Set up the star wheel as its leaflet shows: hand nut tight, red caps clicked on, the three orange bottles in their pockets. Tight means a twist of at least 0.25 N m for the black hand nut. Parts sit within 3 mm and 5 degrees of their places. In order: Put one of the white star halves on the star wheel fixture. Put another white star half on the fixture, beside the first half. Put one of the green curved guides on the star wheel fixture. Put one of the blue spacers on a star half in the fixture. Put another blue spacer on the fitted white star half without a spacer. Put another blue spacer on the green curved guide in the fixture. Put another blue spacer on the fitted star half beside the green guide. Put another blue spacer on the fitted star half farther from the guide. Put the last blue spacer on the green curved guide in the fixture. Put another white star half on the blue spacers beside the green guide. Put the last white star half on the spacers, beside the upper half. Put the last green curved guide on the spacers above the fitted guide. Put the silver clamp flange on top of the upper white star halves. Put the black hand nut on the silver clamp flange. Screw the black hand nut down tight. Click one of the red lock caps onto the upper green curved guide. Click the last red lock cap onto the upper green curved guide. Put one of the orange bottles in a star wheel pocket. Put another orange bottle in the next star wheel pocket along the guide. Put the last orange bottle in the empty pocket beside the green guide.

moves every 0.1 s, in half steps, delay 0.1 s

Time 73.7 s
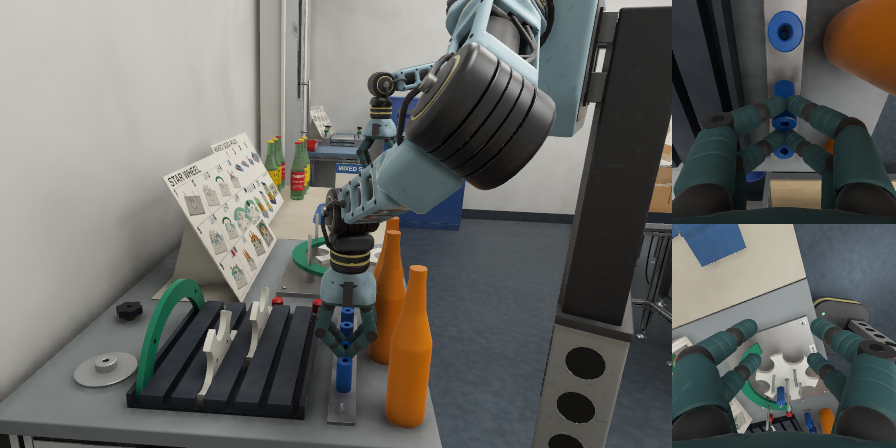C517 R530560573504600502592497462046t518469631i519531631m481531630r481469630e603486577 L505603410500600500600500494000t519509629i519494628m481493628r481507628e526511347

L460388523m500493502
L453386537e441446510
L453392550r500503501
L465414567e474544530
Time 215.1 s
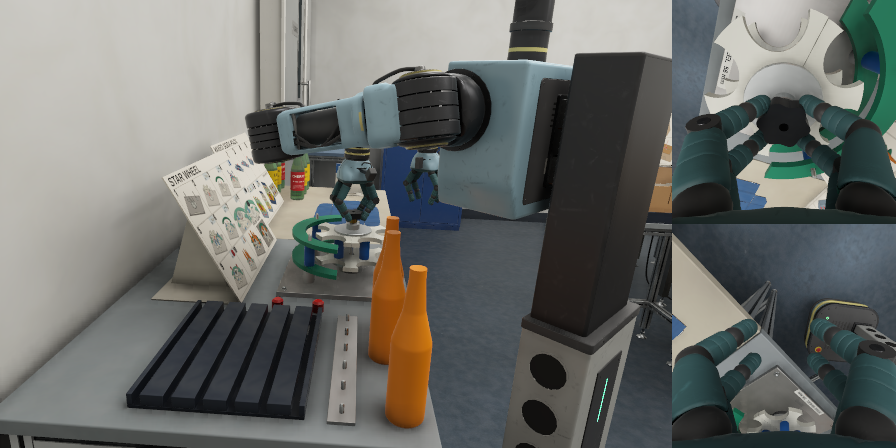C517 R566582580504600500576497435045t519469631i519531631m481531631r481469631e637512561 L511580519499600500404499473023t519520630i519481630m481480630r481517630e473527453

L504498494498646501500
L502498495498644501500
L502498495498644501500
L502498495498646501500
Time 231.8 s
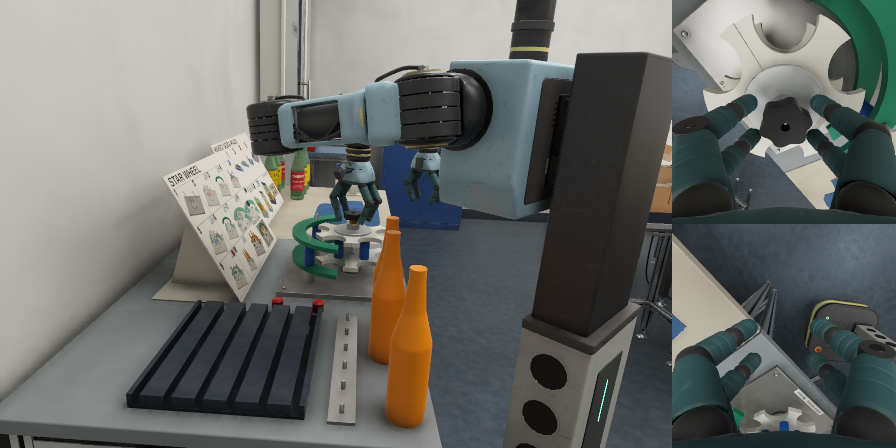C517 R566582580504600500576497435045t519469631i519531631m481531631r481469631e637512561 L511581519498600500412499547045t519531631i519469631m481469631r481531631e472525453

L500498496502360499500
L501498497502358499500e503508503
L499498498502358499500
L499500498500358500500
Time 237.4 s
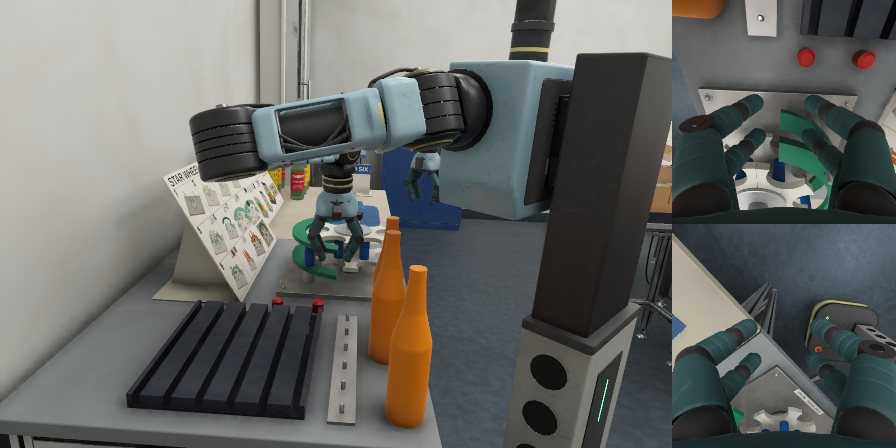C517 R566582580504600500576497435045t519469631i519531631m481531631r481469631e637512561 L499592475501600507400500502035t519526631i519474631m481474631r481526631e463527404

L467570476503506501500
L480540485
L492518493
L497504497501500502500
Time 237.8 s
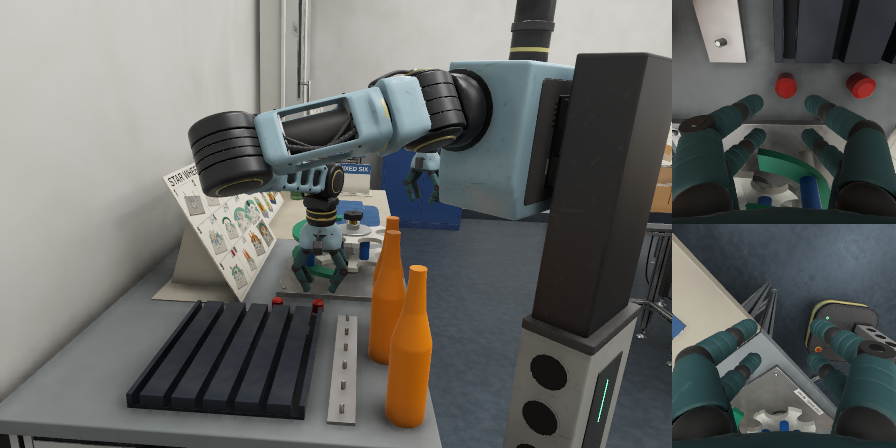C517 R566582580504600500576497435045t519469631i519531631m481531631r481469631e637512561 L493605471501600508400501506035t519526631i519474631m481474631r481526631e465529398

hold
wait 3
L502500499
L503502501
hold
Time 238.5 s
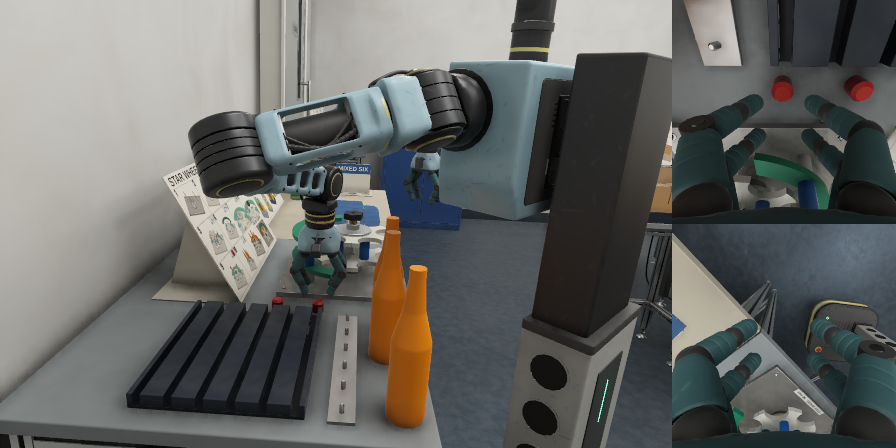C517 R566582580504600500576497435045t519469631i519531631m481531631r481469631e637512561 L492606471500600508400500506035t519526631i519474631m481474631r481526631e465529398

hold
hold
L502506499
L503514501
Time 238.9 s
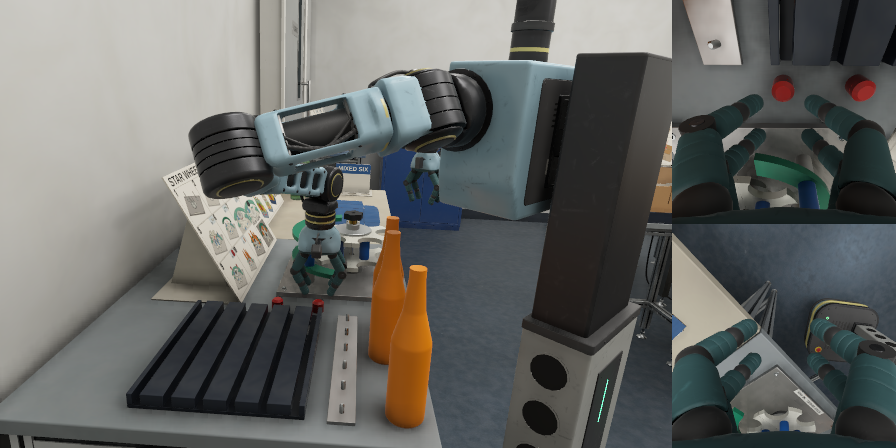C517 R566582580504600500576497435045t519469631i519531631m481531631r481469631e637512561 L492606471500600508400500506035t519526631i519474631m481474631r481526631e465530398

L503526501502500499500
L504532500t500495500i500505500m500505500r500495500
L502530499
L501524497t500495500m500505500r500495500
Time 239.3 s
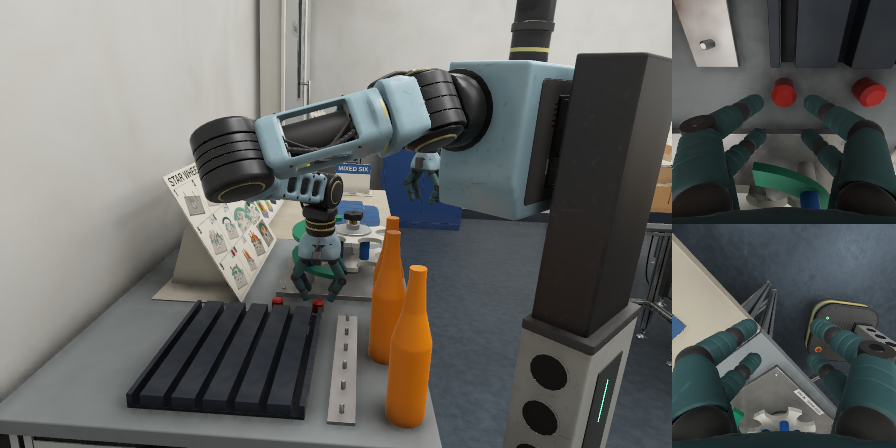C517 R566582580504600500576497435045t519469631i519531631m481531631r481469631e637512561 L493610471501600509400500506032t519524631i519476631m481476631r481524631e465531399

L501514497t500495500i500505500m500505500r500495500
Lt500497499i500504499m500505499r500495499
Lt500489497i500515495m500516495r500484495
Lt500498499i500503499m500503499r500497499
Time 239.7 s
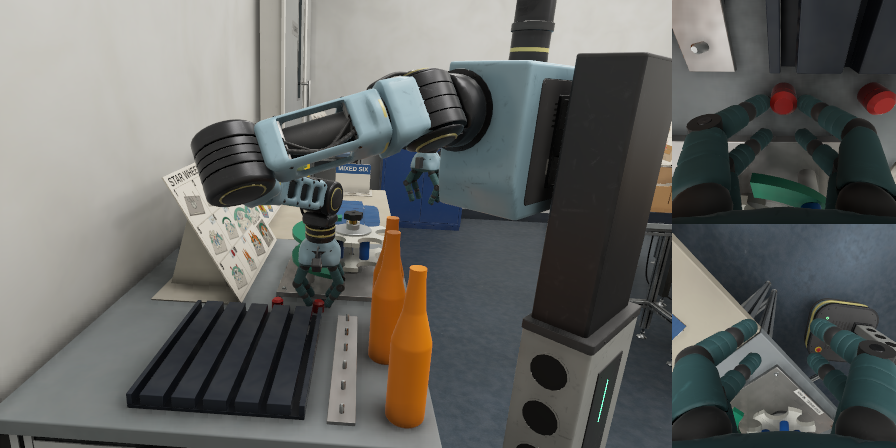C517 R566582580504600500576497435045t519469631i519531631m481531631r481469631e637512561 L493613471501600509400500506022t519519631i519480631m481482631r481518631e465532399

Lt500495498i500507498m500506498r500494498
Lt500493497i500511496m500505498r500495498
Lt500493498i500510497m500504498r500495498
Lm500503499
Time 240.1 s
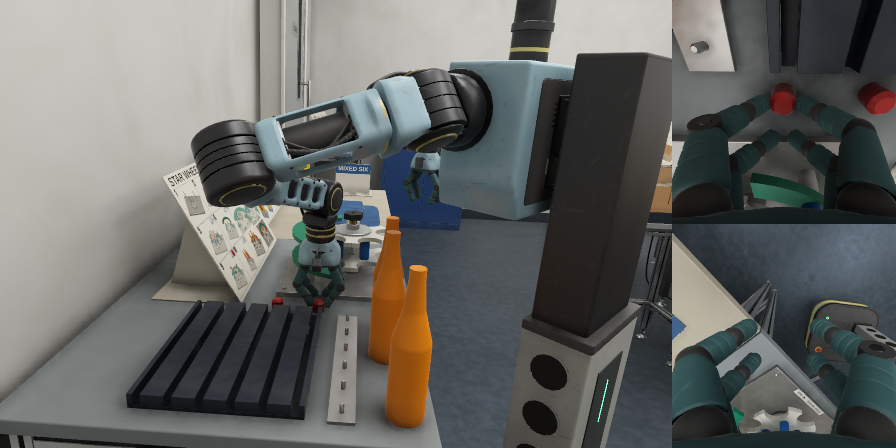C517 R566582580504600500576497435045t519469631i519531631m481531631r481469631e637512561 L493613471501600509400500506019t519517630i519481630m481490628r481510628e465532399

Lt500495499r500499500
Li500508498m500499501r500501501
Lt500496499i500507498m500497501r500503501
Lt500497500i500505499m500496502r500504502
L499494498t500498500i500503499m500494502r500506502
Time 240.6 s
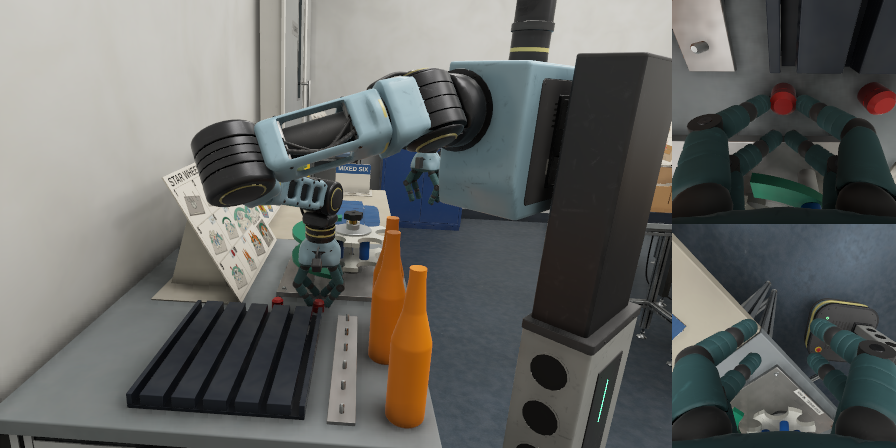C517 R566582580504600500576497435045t519469631i519531631m481531631r481469631e637512561 L493613471501600509400500506020t519517630i519481631m481491628r481509628e465532399

L498482501500502500500t500499500
L491458504500506500500i500502499m500496501r500505501
L481428511500514500500i500502500m500497501e492466497
L468404517500520500500
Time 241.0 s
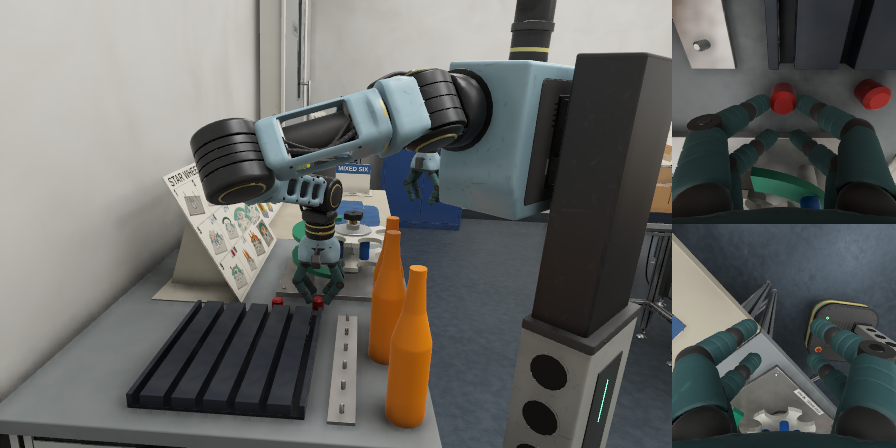C517 R566582580504600500576497435045t519469631i519531631m481531631r481469631e637512561 L492610472501600509400500507021t519518631i519481631m481486630r481514630e465531399

L459388526500526500500t500498499i500504499m500500501r500499500
L453382528500530500500t500497499i500505499m500502500
L451380532500532500500i500506498r500497499
L455390541500534500500m500502499r500498500
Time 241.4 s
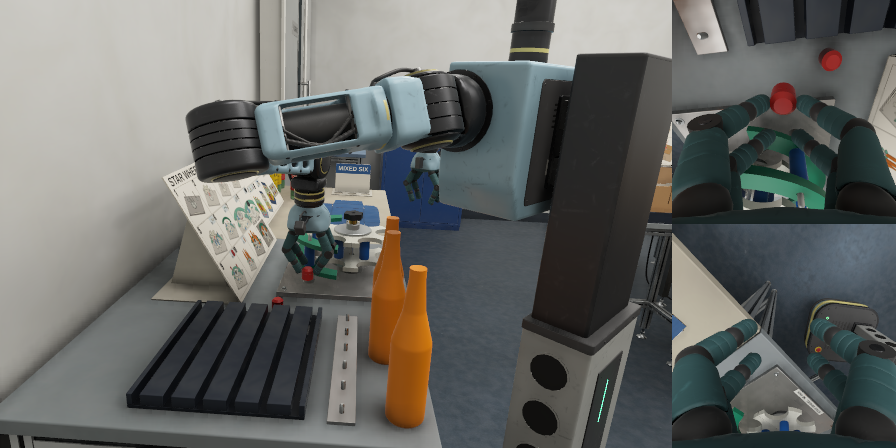C517 R566582580504600500576497435045t519469631i519531631m481531631r481469631e637513561 L486593475502600509402500520021t519518631i519481631m481484631r481515630e464524398

L461410558500534500500i500504499m500500499r500499500
L481438579499534498500m500499500r500501501
L507464596497532499500t500498500i500502500
L533486599500530500500m500498501r500502501
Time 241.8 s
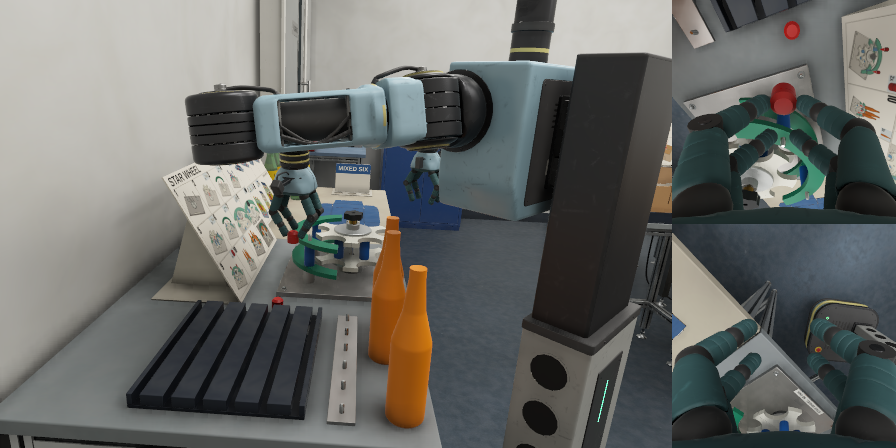C517 R566582580504600501576497435045t519469631i519531631m481531631r481469631e637513561 L479578484504600509407501538020t519518631i519481631m481486630r481514630e462521404

L553500590501528502500e500508606
L553508568503522501500t500499499r500502500e505504582
L542512542503514501500t500499500i500502499m500499500
L523512520m500499500
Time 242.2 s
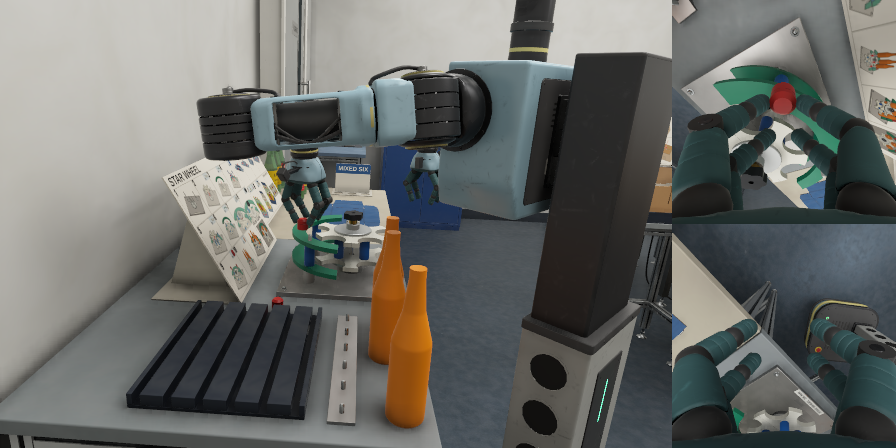C517 R566582580504600500576497435045t519469631i519531631m481531631r481469631e637512561 L485577499506600507415501552021t519518631i519480631m481484631r481515631e461522422

L510508507t500499500
L503504501500502500500m500499500r500501500
hold
hold
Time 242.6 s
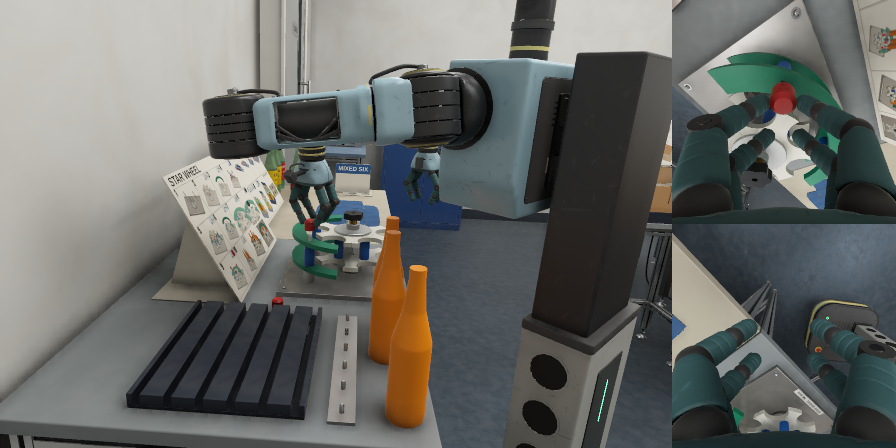C517 R566582580504600500576497435045t519469631i519531631m481531631r481469631e637512561 L488578502506600507416501555021t519518631i519480631m481483631r481516631e462523425

hold
L503498497503500501500i500503500r500499500
L502498495503500503500m500501500
L502500495t500498499
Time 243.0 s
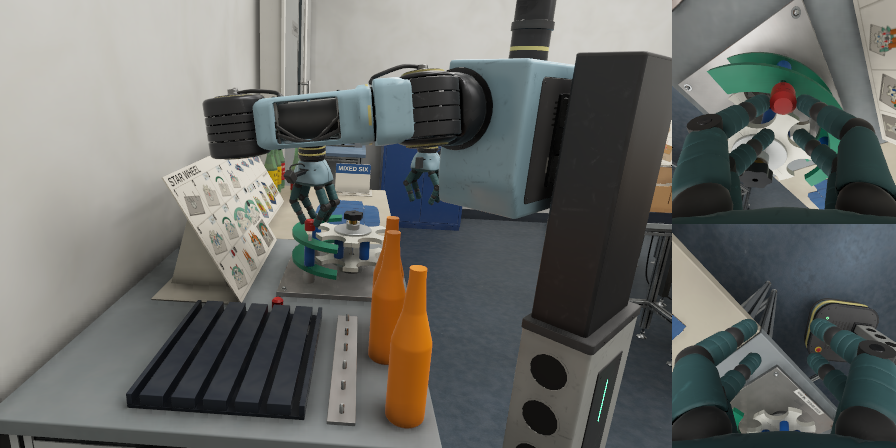C517 R566582580504600500576497435045t519469631i519531631m481531631r481469631e637512561 L488578502506600507417501555021t519518631i519480631m481483631r481517631e462523425

L501506497t500497499i500505498m500503499r500497499
L501516497t500491497i500514495m500511496r500489496
L501524497t500485494i500523490m500520491r500480491
L501528497t500481492i500528487m500523488r500477488
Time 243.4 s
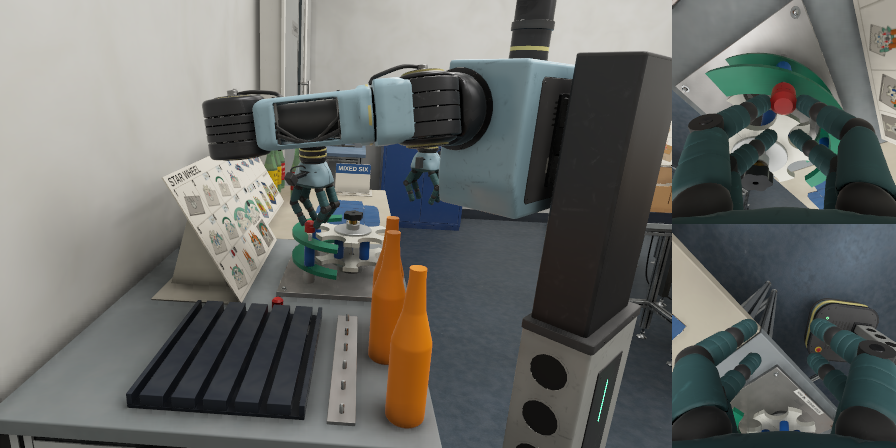C517 R566582580504600500576497435045t519469631i519531631m481531631r481469631e637512561 L488580502505600508417499555019t519517631i519482631m481488629r481511629e462523425

L501528497t500483493i500526488m500516492r500484492
L501528497i500525489m500512494r500488494
L499526498t500485494i500524489m500510495r500490495
L501520497t500486495i500522491m500509496r500491496
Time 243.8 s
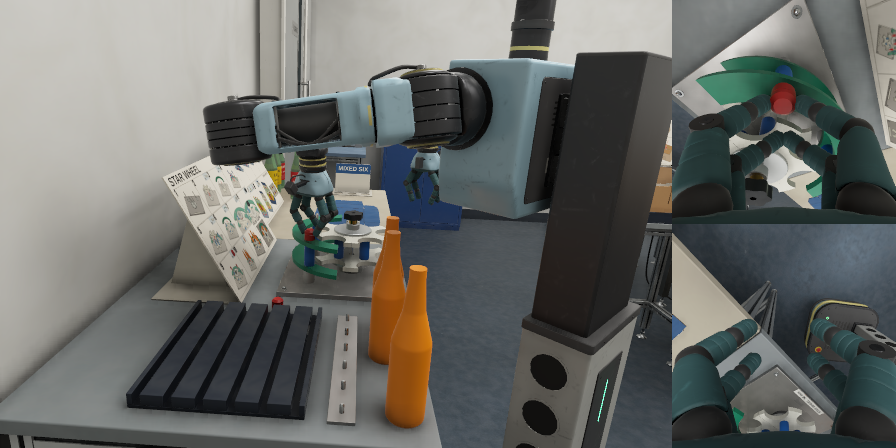C517 R566582580504600500576497435045t519469631i519531631m481531631r481469631e637512561 L488584502505600508417499555017t519516630i519482631m481494627r481505627e462525425

L501514497t500487495i500521491r500492496
L499500498m500508497
L499490498i500520492r500492496
L499488498
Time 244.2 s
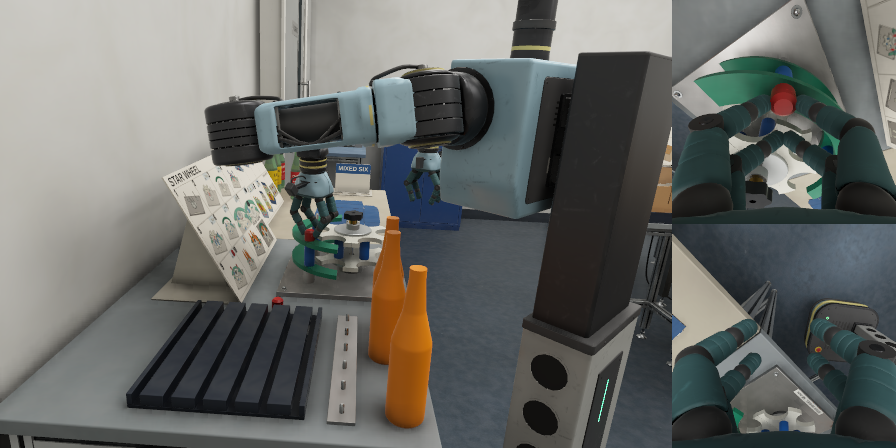C517 R566582580504600500576497435045t519469631i519531631m481531631r481469631e637512561 L488585502504600508417499555018t519516630i519482630m481494627r481506627e462525425

hold
hold
Lt500488496i500520492m500507496r500493497
Lt500489496m500506497r500494497
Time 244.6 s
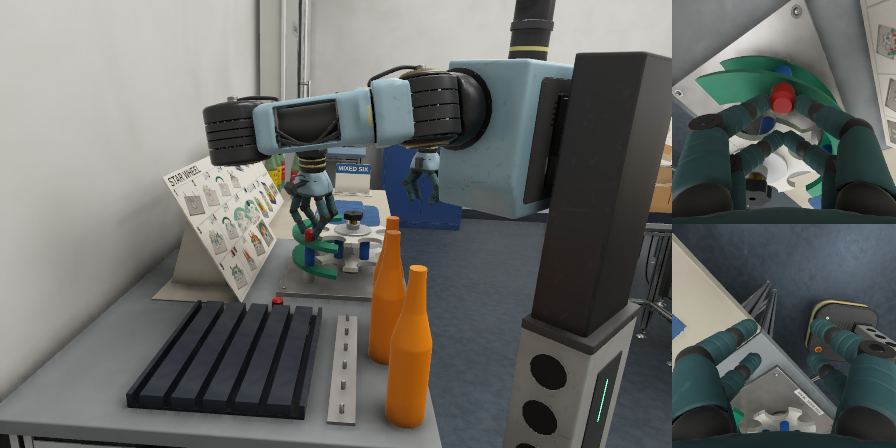C517 R566582580504600500576497435045t519469631i519531631m481531631r481469631e637512561 L488584502505600508417500555018t519516630i519481631m481494627r481506627e462525425

Li500519492
L501494497t500494498i500510497m500503499r500497499
L501496497t500500499i500501500m500500501r500499500
Lt500502500i500498500m500498500r500502500
L501496497t500504500i500496500m500496500r500504500
L501490497t500509500i500491499m500487501r500513501
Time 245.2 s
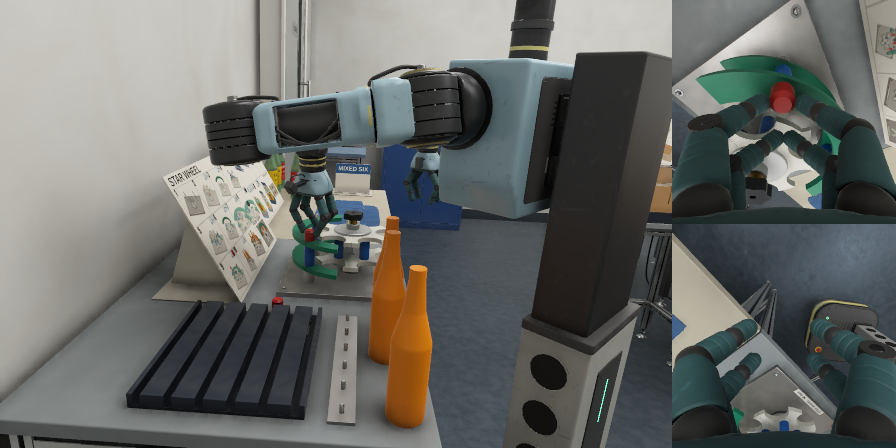C517 R566582580504600500576497435045t519469631i519531631m481531631r481469631e637512561 L488584502505600508417499555022t519518631i519479631m481492628r481507628e462525424

L500482496t500509500m500485502r500515502
L494472487500498500500t500506500i500497500m500486503r500514503
L486464469500494500500t500502500m500491502r500509502
L471466443500490500500r500506501
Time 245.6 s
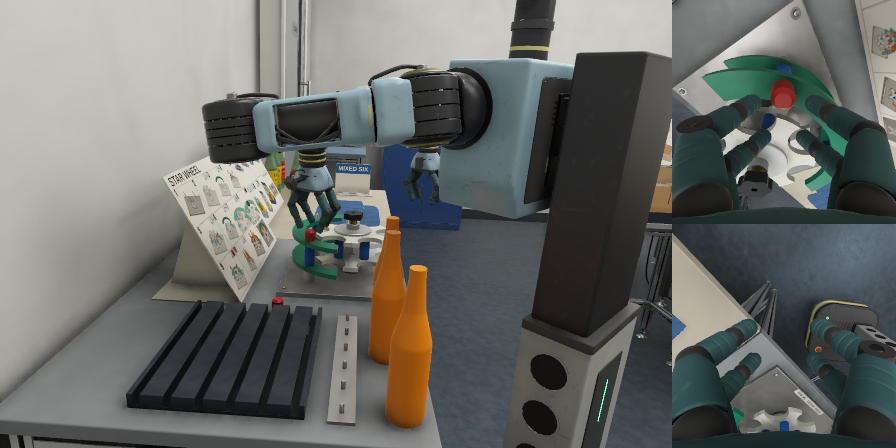C517 R566582580504600500576497435045t519469631i519531631m481531631r481469631e637512561 L488581501505600508416499555037t519526631i519473631m481478630r481521630e462524424

L459478415500486500500m500497500r500503501
L452502405500484500500m500498500r500502501
L452532405497482499500
L458562418497482499500
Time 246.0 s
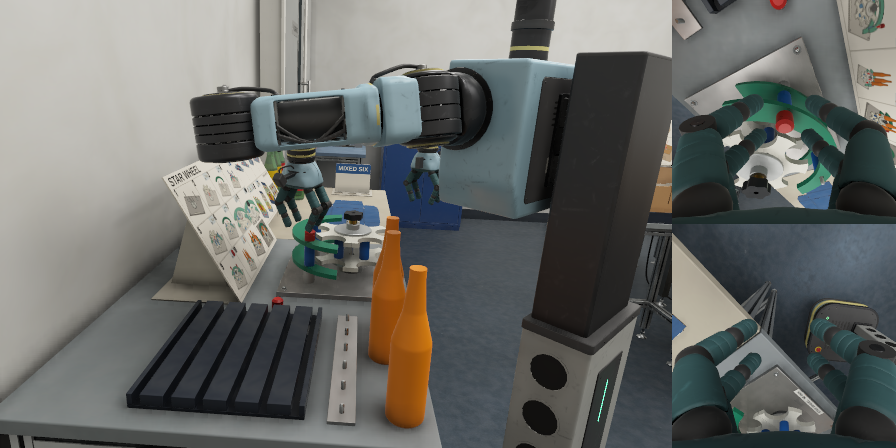C517 R566582580504600500576497435045t519469631i519531631m481531631r481469631e637512561 L481578489504599509412499548036t519526631i519474631m481475631r481526631e461522411

L464588431497480499500
L471604441498480501500
L474608448498482501500
L479596455500484500500
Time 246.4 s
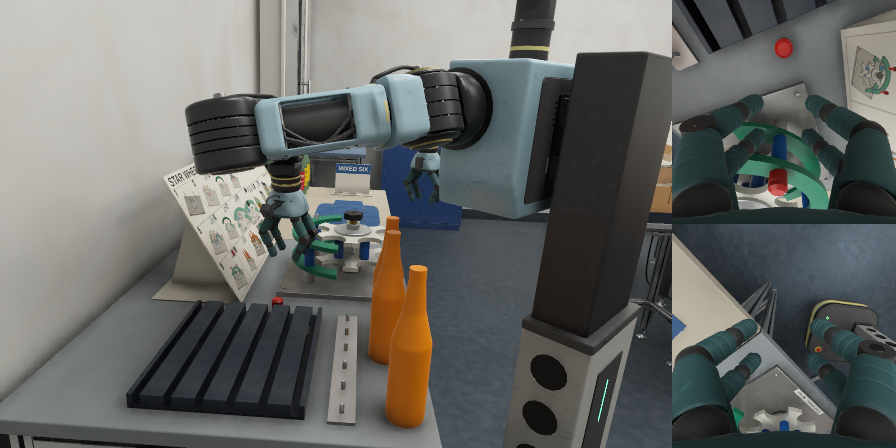C517 R566582580504600500576497435045t519469631i519531631m481531631r481469631e637512561 L475592478503600509408500538036t519526631i519474631m481474631r481526631e464523399

L485574463500488500500
L491548476500492500500
L496524486
hold
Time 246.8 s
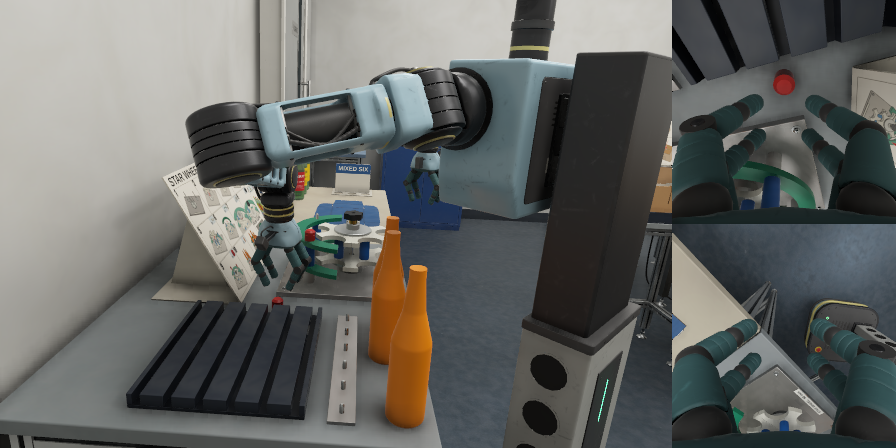C517 R566582580504600500576497435045t519469631i519531631m481531631r481469631e637512561 L473604472503600508405500532036t519526631i519474631m481474631r481526631e465526395

hold
hold
L502508499
L502518499
L504530498e497506512
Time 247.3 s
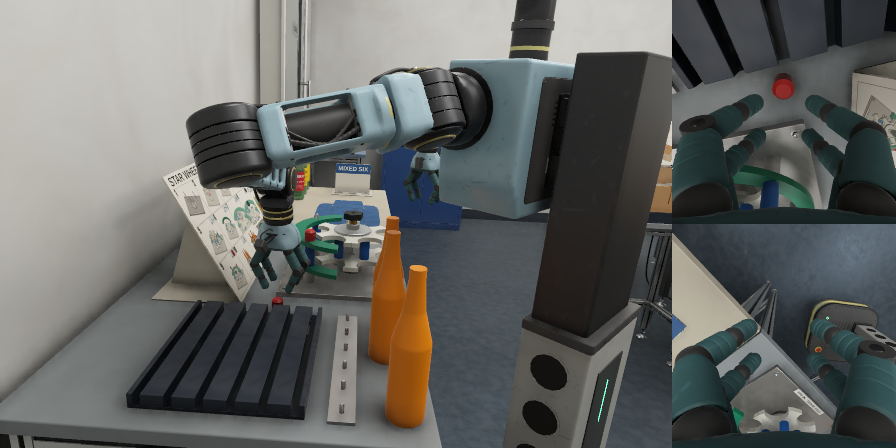C517 R566582580504600500576497435045t519469631i519531631m481531631r481469631e637512561 L473605472503600508405500532036t519526631i519474631m481474631r481526631e465526395

L504536500t500496500i500505500m500504500r500494500
L502534499
L502528499t500496500i500505500m500504500
Lt500496500i500505500m500504500r500495500
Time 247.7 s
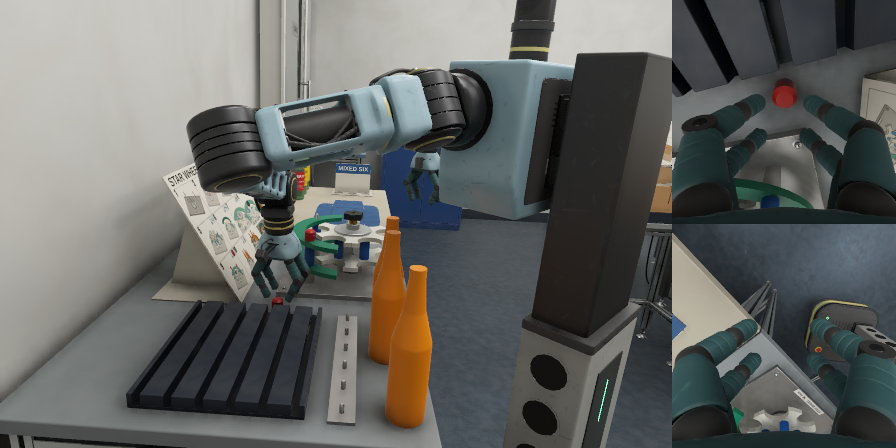C517 R566582580504600500576497435045t519469631i519531631m481531631r481469631e637512561 L473610472503600508405500532030t519524631i519477631m481476631r481522631e465528396

Lt500496500i500504500m500504500
Lt500500501i500501499m500501500r500498499
Lt500494498i500510496m500509497r500489496
Lt500488495i500520492m500518493r500481492
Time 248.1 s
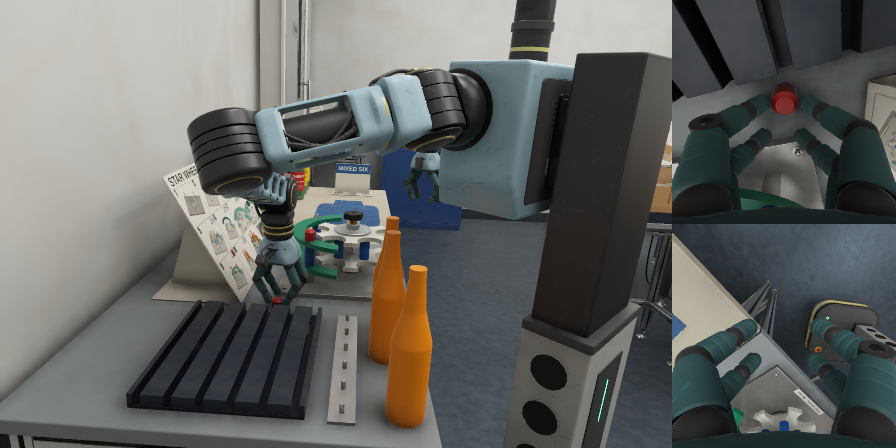C517 R566582580504600500576497435045t519469631i519531631m481531631r481469631e637512561 L473612472503600508405500532023t519520631i519481631m481480631r481518631e465528397

Lt500484494i500524490m500523491r500477490
Lt500486495i500521491m500516493r500484493
Lt500488496i500519492m500508497r500492497
Lt500490497i500516494m500504499r500496499
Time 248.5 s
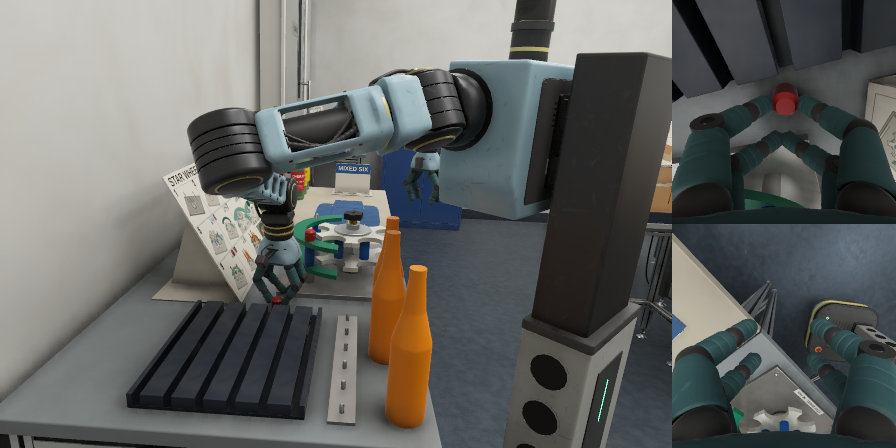C517 R566582580504600500576497435045t519469631i519531631m481531631r481469631e637512561 L473613472503600508405500532018t519518630i519484630m481493627r481504626e465528397

Lt500492498i500513496m500502500r500498500
Lt500493498i500511496m500501500r500499500
Lt500494498i500510497m500499500r500501500
L500494500t500496499i500507498m500496501r500504501
L499482503t500497500i500505499m500495502r500505502
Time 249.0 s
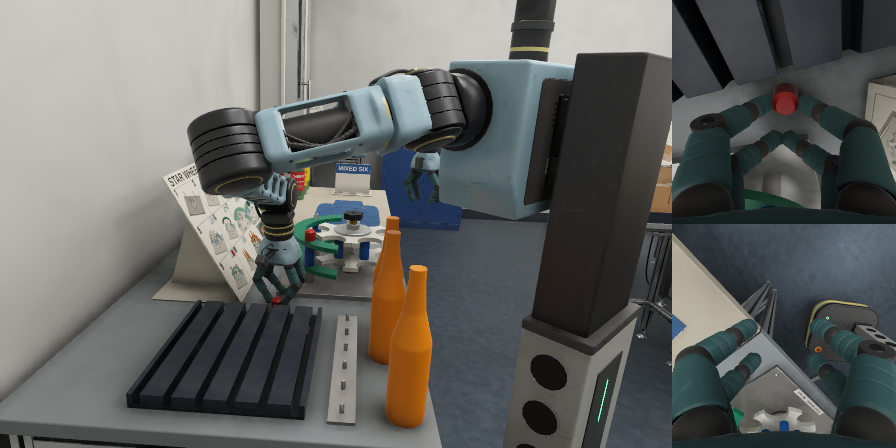C517 R566582580504600500576497435045t519469631i519531631m481531631r481469631e637512561 L473613472503600508405500532019t519519630i519483630m481491628r481506627e465528397

L496462515t500498500m500495502r500505502
L494436534500504500500
L490414555501506502500i500505499
L489402571500510500500i500504499m500498501r500502501
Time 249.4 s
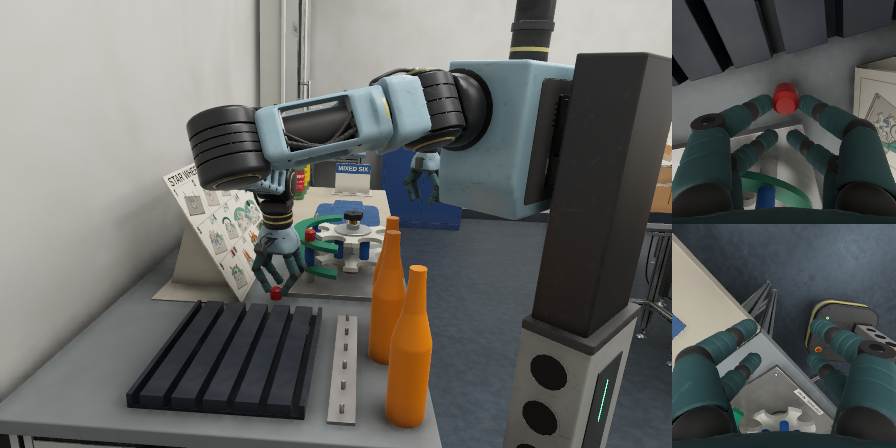C517 R566582580504600501576497435045t519469631i519531631m481531631r481469631e637512561 L472606475503600508405500533020t519519631i519483631m481486630r481511629e465527398

L484398580500510500500t500498500i500503499m500498501r500502501
L484396585500510500500m500497501r500503501
L485398586500510500500t500499499i500502499e488478578
L488404589500510500500t500499499e491474586
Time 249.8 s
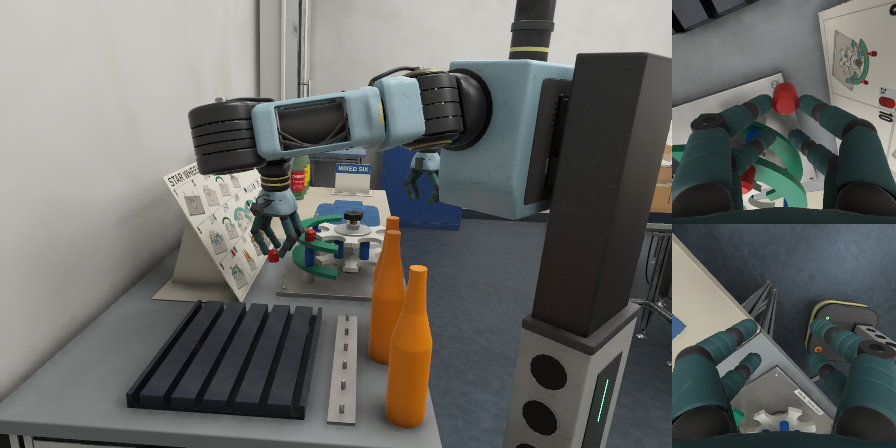C517 R566582580504600501576497435045t519469631i519531631m481531631r481469631e637512561 L469589488503600508407500538021t519520631i519483631m481484630r481513630e462525406

L496420597503510501500m500498500r500502500
L508442609503512501500t500497500i500504499m500501500r500499500
L521466618503512501500t500494499i500509497m500506498r500494498
L531484624500510500500t500491497i500513495m500510496r500490496
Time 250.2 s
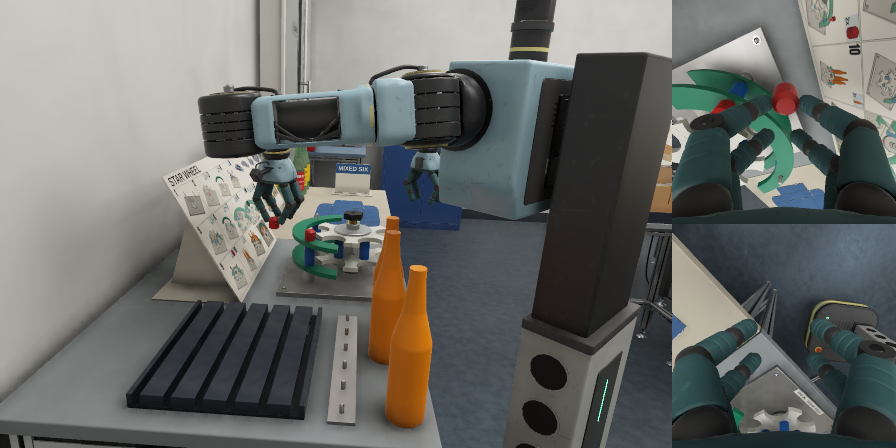C517 R566582580504600501576497435045t519469631i519531631m481531631r481469631e637512561 L468577505504600508410500543021t519520631i519483631m481483631r481514630e461521421

L543494626501510502500t500493498i500511496m500508497r500492497
L554498621503510501500t500494498i500509497m500503499r500497499
L568500614503510501500t500496499i500507498m500498501r500502501
L579500609503510501500t500497500i500506499m500496502r500505502e564496614
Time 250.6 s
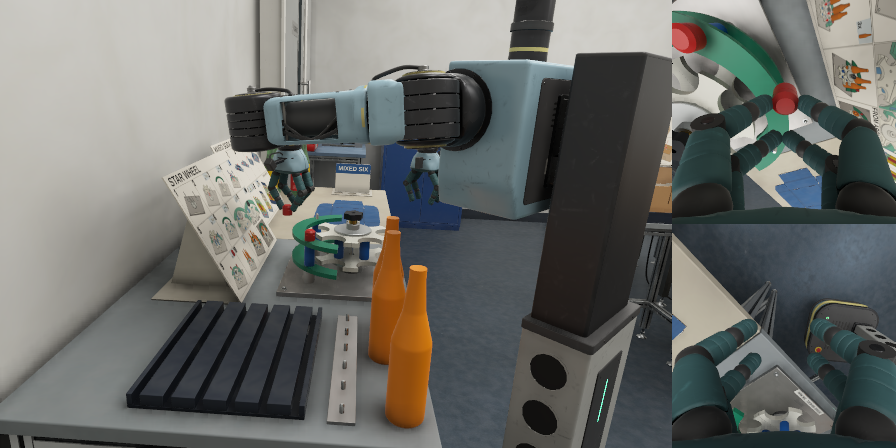C517 R566582580504600501576497435045t519469631i519531631m481531631r481469631e637512561 L475576525505600507413501549019t519519631i519483631m481491628r481506628e466522442

L583502598503510501500t500498500i500505499m500495502r500505502e567494603
L578506587503510503500i500504499m500495502r500505502
L561512566t500498499i500503499
L542516542503504501500m500497501r500503501
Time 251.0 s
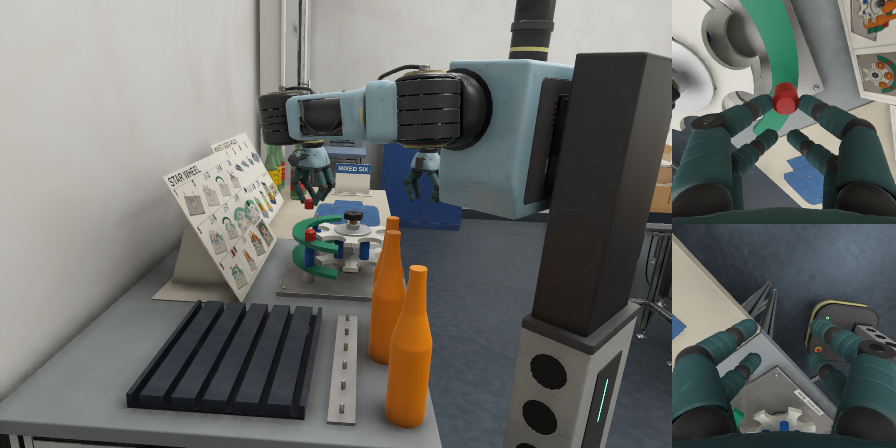C517 R566582580504600500576497435045t519469631i519531631m481531631r481469631e637512561 L488576542505600507416501554020t519519632i519483631m481486630r481511630e476521460

L521514521
Li500502499m500498500
L502504499
hold
